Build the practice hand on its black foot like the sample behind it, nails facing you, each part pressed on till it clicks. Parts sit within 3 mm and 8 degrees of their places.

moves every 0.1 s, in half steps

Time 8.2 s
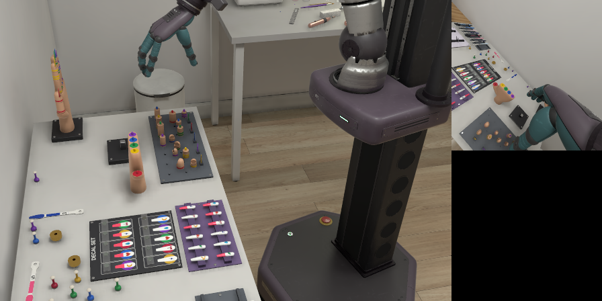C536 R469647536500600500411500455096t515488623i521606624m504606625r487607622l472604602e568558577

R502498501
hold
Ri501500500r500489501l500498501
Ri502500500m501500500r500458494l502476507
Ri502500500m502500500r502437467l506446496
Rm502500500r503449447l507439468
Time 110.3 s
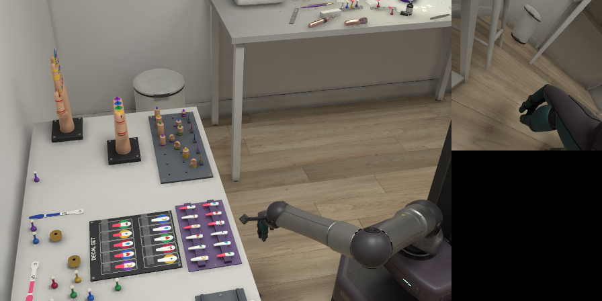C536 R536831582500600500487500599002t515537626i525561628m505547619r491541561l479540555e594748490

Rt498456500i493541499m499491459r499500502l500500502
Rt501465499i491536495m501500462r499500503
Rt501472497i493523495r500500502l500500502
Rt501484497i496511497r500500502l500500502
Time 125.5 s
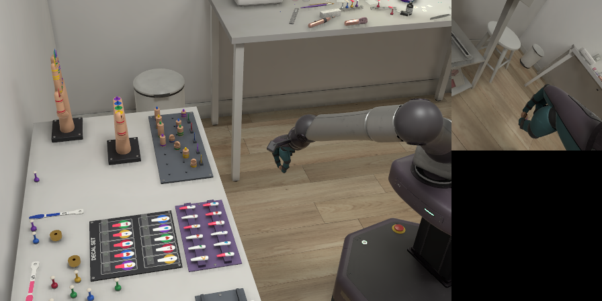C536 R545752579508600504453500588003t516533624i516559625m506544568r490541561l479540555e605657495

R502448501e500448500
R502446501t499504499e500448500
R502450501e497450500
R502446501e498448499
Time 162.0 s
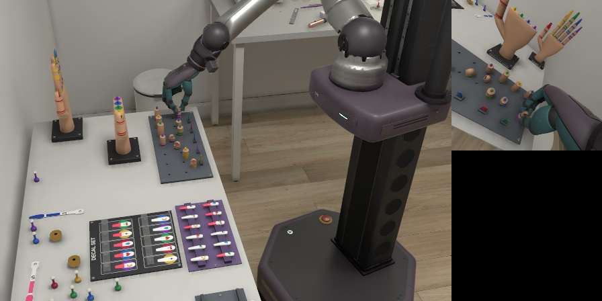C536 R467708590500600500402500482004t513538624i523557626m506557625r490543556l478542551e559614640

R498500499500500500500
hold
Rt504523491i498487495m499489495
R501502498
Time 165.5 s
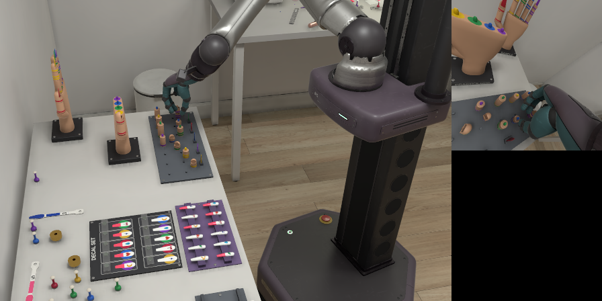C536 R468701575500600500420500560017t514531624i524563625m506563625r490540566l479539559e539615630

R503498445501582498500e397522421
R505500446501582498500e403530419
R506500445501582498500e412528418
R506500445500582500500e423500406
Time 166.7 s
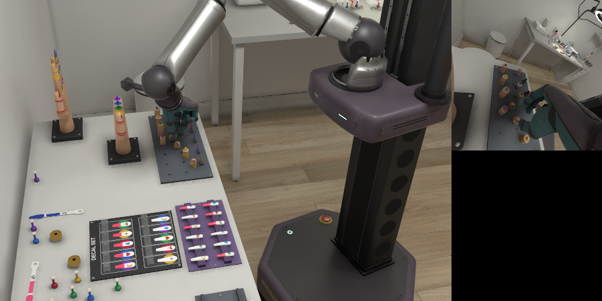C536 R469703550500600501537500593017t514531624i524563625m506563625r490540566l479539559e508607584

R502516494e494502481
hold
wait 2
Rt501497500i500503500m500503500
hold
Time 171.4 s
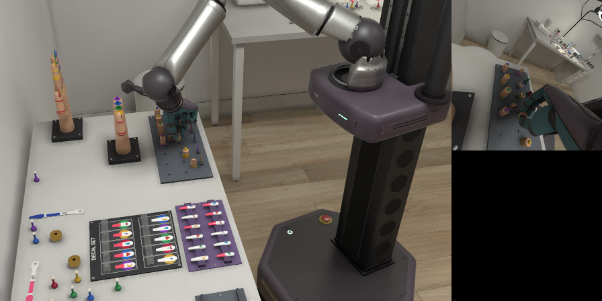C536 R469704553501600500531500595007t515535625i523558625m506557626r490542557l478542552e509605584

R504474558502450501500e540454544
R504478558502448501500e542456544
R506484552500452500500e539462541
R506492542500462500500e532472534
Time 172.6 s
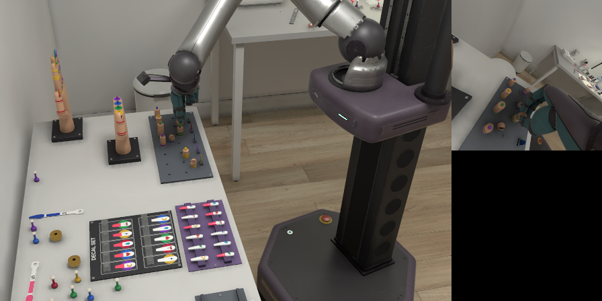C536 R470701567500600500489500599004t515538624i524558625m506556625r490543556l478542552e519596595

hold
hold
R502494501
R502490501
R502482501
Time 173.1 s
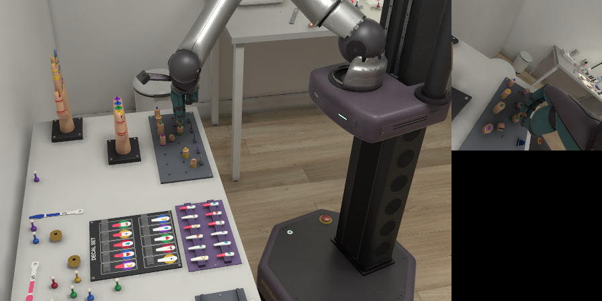C536 R470700567500600500489500599004t515538624i524558625m506556625r490543556l478542552e519595595

R503480500500498500500
R502486497500486500500
R502494494503474500500
R503502490504458498500e508492506
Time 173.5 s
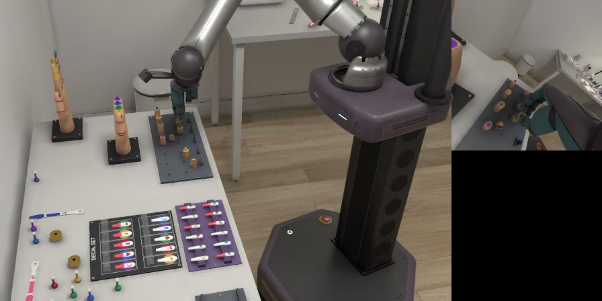C536 R470698566501600501479499598004t515538624i524558625m506556625r490543556l478542552e521593595

R502504487505446496500e510492510
R502506484504438495500e513490512
R503506482504434495500e517488515
R503506482504432495500
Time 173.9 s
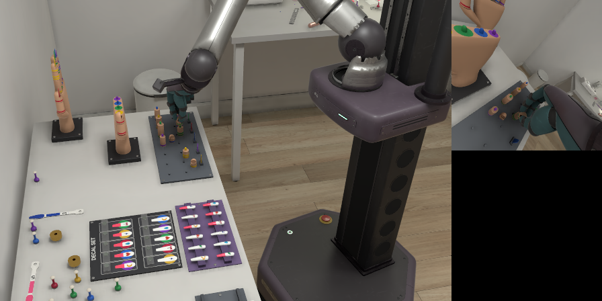C536 R470700564503600504445498583004t515538624i524558625m506556625r490543556l478542552e522592596

R503506482504432495500
R503506482502432494500
R502506484502432494500e524492525
R502506484500432493500e524494528
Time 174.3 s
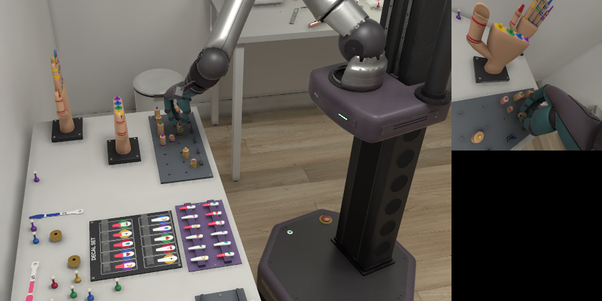C536 R470701561505600507416500554004t515538624i524558625m506556625r490543556l478542552e526589599

R502506484500434493500e523496529
R503506482500434493500e523496527
R502506484500434493500e523498527
R503506482500432490500e521498525
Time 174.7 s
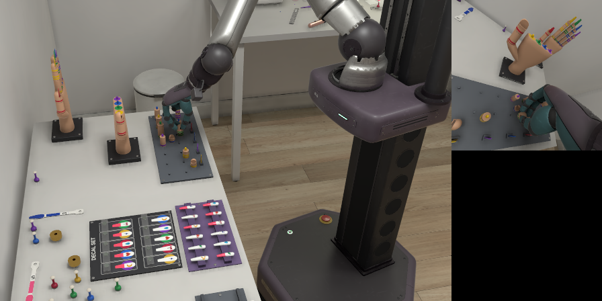C536 R470702558506599510402505517004t515538624i524558625m506556625r490543556l478542552e530588604

R502506484500432490500t500507498i499496499m500495498
R502506484500434490500
R502506484498434489500
R503506482498434489500e508498506
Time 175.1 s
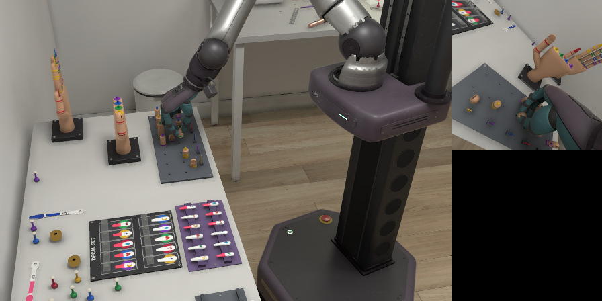C536 R471704555509599513403512477004t515538624i523557625m506556625r490543556l478542552e533588606

R500504483498434489500e504508511
R500506483498434489500e499530532
R499506484498434489500e497558555
R501508486498436489500e493582570
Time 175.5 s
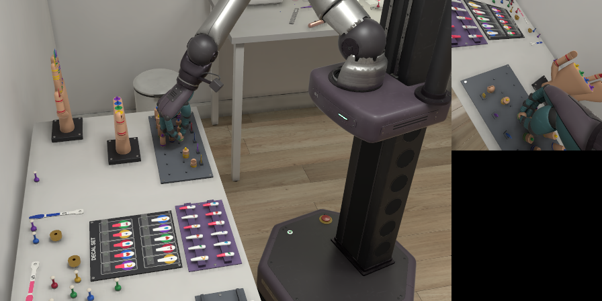C536 R471705552511598516421518442004t515538624i523557625m506555625r490543556l478542552e533592611

R502510487497442488500
R504514488497454490500
R504516491498468493500
R504514495
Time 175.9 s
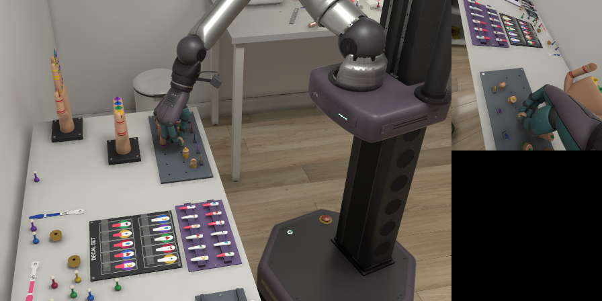C536 R471708550512598517439521423004t515538624i523557625m506555625r490543556l478542552e531605620

hold
hold
hold
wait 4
R502500501500498507500
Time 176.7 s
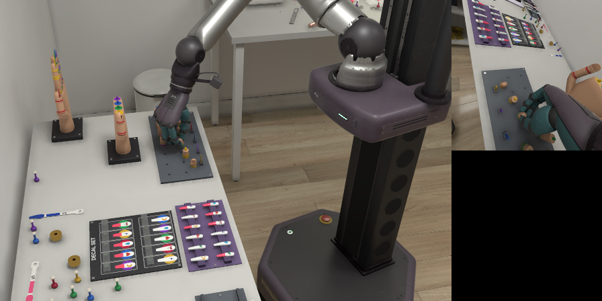C536 R471708550512598517440521423004t515538624i523557625m506555625r490543556l478542552e531607620

R502502501496498512500
R502506501
R501508498498500506500
R501508498
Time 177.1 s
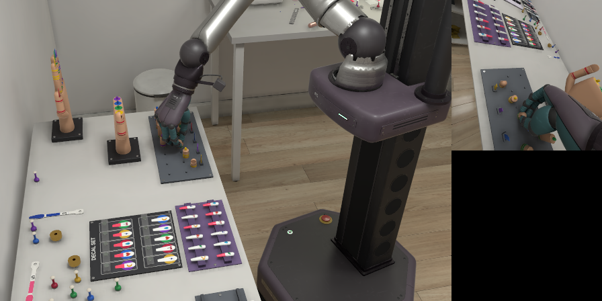C536 R470710550506599516440517422004t515538624i523557625m506555625r490543556l478542552e531607621

R503508500
R503506500
R503506500
hold
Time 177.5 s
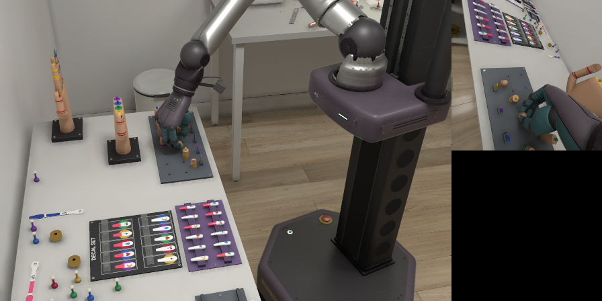C536 R470711550506599516440516422004t515537624i523557625m506555625r490543556l478542552e531607620

Rt500508497i499496498
Rt500510497i499495498
Rt500511496l500500499
hold
Rr500501499
Rt500505498i500498499m500498499
Rt500499500i500499500m500499500r500499500l500500501
Rt500498500i500502500m500502500r500499501
Rt500496500i500504500m500505500
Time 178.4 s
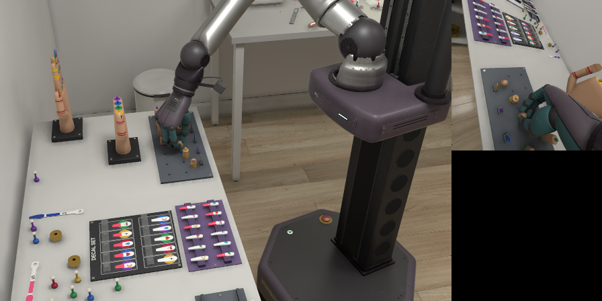C536 R470711550506599516440516422006t515535624i523557625m506555625r490542556l478542551e531607620

Rt500493500i500509500m500511500r500499502l500500501
Rt500491500i500508500m500511500l501497503
Ri500504500m500506500r500498506l501499503
Rt500498500l501497504
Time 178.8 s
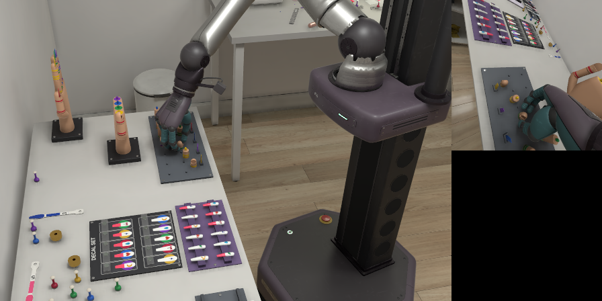C536 R471711550506598516440517422024t515527624i523566625m506566625r490541559l478540554e531607620

Rl501499505
Rr500500502
Rm501499500r500500502
Rr500500502
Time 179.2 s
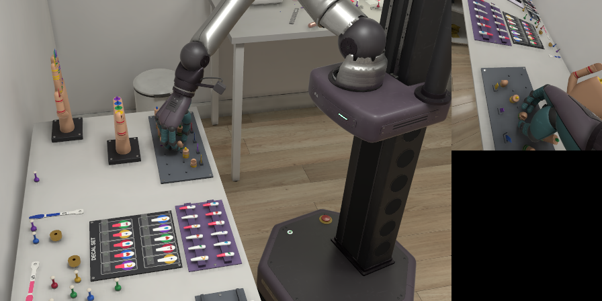C536 R470711550506598516440517422023t515528624i523565625m506566625r490540564l479539559e531607620

Rr500500502l500500501
hold
R503498500499500502500
R502498501495502504500
R503498502489502504500
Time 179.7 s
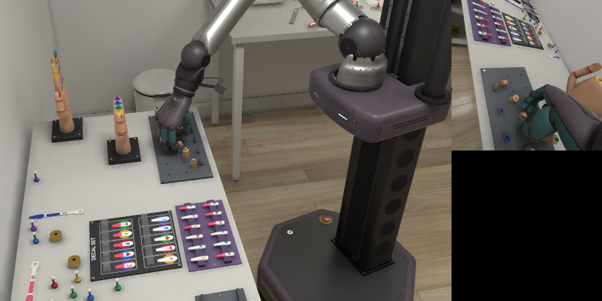C536 R470711550505599515439515422023t515528624i523565625m507565625r490540566l479539560e531607621

R505500504482504507500
R505500504478506509500
R504500505481508509500
R504498505484506508500e526524532
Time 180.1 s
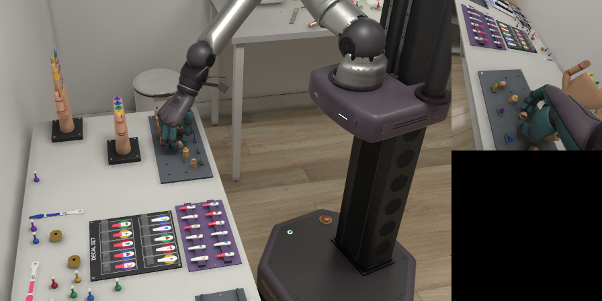C536 R471711551501600503436503423023t515528624i523565625m507565625r490540566l479539560e535610626

hold
hold
hold
hold
Rt500503501i500497501m500496501
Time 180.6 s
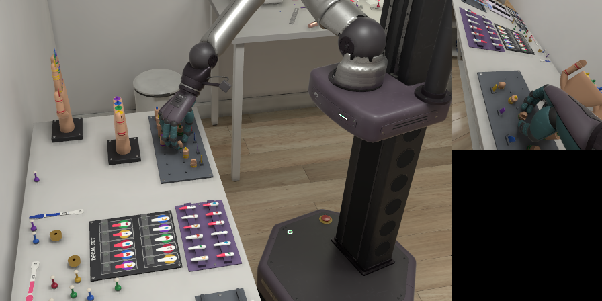C536 R471711551499600500435500424023t515528624i523565625m507565625r490540566l479539560e537613629

hold
Rt500504500i500496500m500495500
Rt500506500i500493500m500494500
Rm500494500
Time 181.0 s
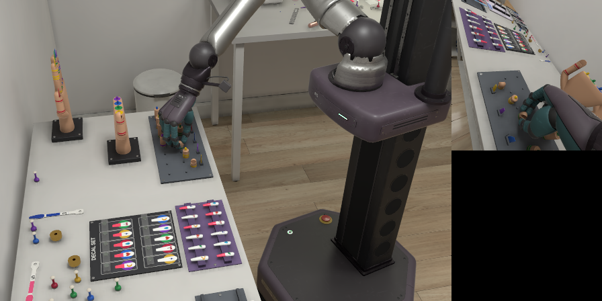C536 R471711551499600500435500424011t515533625i524559626m507559626r490540566l479539560e537613629

Rt500505500i500494500m500494500
Rt500502499i500498499m500498499
Rt501507497i499497498m499498498r500500499l500501499
Rt501512496i499495498m499496497r500500497l501500497
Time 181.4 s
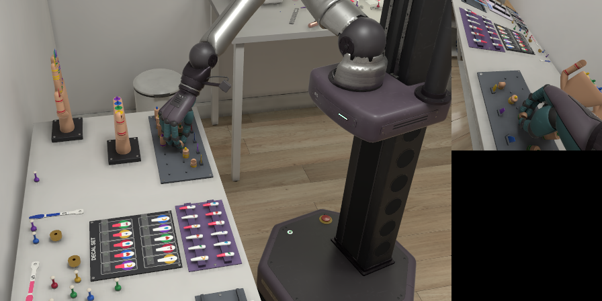C536 R471711551499600500435500424009t515534624i524557625m506557625r490540565l479539559e537613629

Rt501513496i499494498m499495497
Rm500495498r500500497l501500497
Rr500500497l501500497
hold
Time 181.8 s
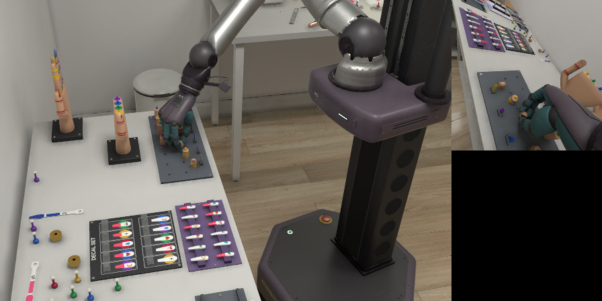C536 R471711551499600500435500424007t515535624i524557626m506556625r490540561l479539555e537613629

Rr500500497l500500498
hold
Rr500501497l500501498
hold
R503494500
R503490500r499501499l500501499
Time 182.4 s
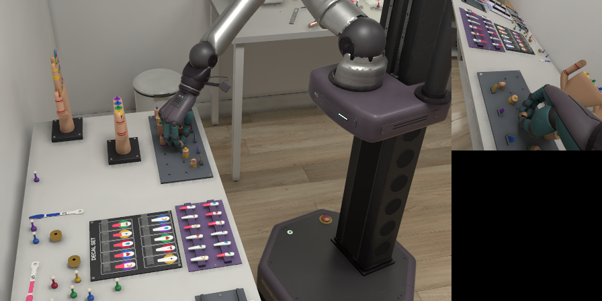C536 R471711551499600500435500424007t515535624i524557626m506556625r491541558l479540552e537613629

R503484500
R503478500
R501472506500508500500i498493498r500501499l500501499
R502468514498516499500
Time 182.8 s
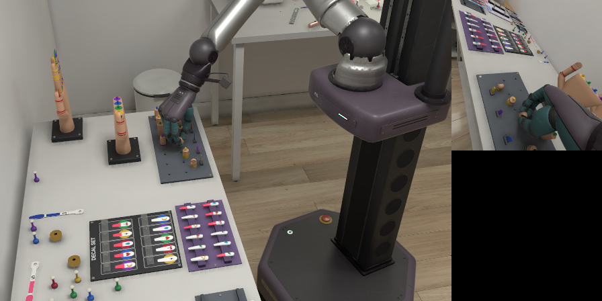C536 R471708551499600500435500424007t515535624i524557626m506556625r490541557l478541552e539610629

R501468528500532500500
R502472538500544500500e512380429
R499476539500546500500e503370405
R501482533500540500500e503400415
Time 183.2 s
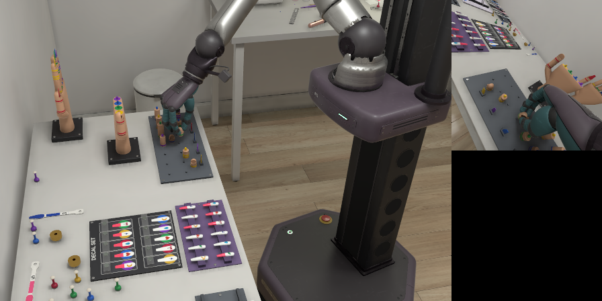C536 R471703557500600500420500441007t515535624i523557626m506556625r490542556l478542551e541593619

R502484531500536500500e512452464
R503486530500534500500
R501488533500538500500
R500488537500542500500
